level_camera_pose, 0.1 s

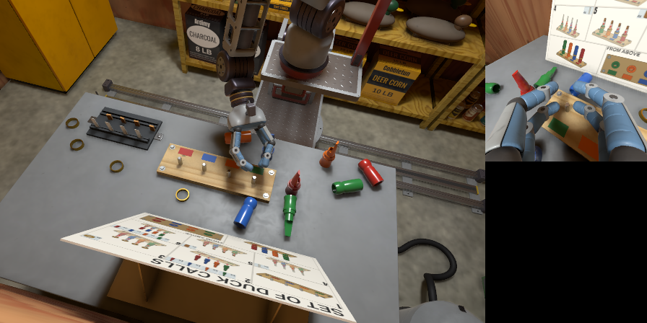R 71 628 386, 23 50 -84, -96 1 -27, 22, tips 18 -19 147, 18 19 147, -18 19 147, -18 -19 146. Camera 1583, 5 85 53, 100 -6 0
R518657346523550416404501473022t500500500i500500500m500500500r500500500

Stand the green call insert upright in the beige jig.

R518657347523548415404499473022
